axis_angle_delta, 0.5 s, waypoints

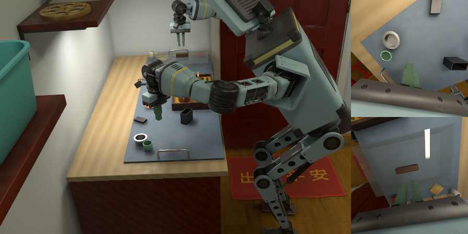R 587 -377 156, 0 0 -100, 99 14 0, 13. L 562 374 124, 0 1 -100, -57 -82 0, 0. Base. Camera 204 1681 931, 18 -84 -52, -98 -17 -7

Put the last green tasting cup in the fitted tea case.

right position: -0.1 0.1 0.0; rotation: 0.01 0.72 0.70 0.6
left position: 1.6 3.3 -0.3; rotation: -0.81 -0.58 -0.07 0.5; gripper: 5.3
base: 0.0 0.0 0.0
